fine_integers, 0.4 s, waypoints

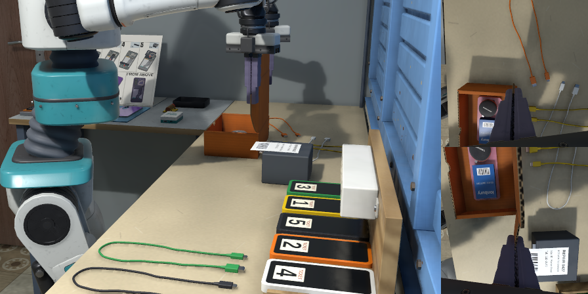R 476 -34 173, 1 -1 -100, 78 -62 1, 2. L 607 235 174, 1 -1 -100, 97 -23 1, 2. Base. Camera 69 -1336 441, 23 93 -28, 97 -24 0
47576,-3435,17338,28185,13584,124,179,60693,23464,17357,24571,19345,67,179,0,0,0

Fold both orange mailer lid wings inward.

46554,-2326,17316,29838,9275,377,0,59160,23625,17338,21316,22734,2,0,2,-7,4
